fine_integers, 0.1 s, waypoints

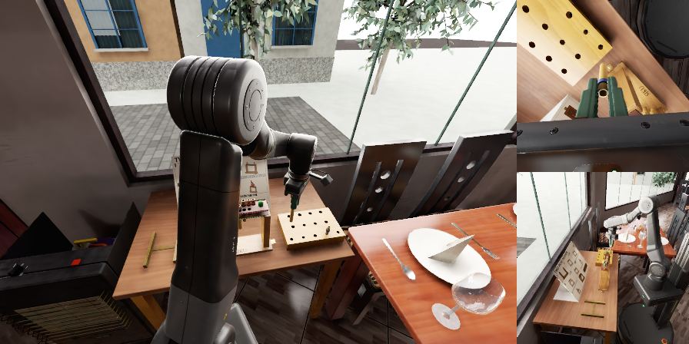R 287 -421 253, 0 0 -100, -49 87 0, 12. Base. Camera -94 -47 766, 70 -41 -59, -51 -86 0
28732,-42133,25291,-8036,30366,-60,1152,0,0,0

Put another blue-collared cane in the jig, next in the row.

29288,-41004,27884,-8034,30361,-33,845,-11,-58,5
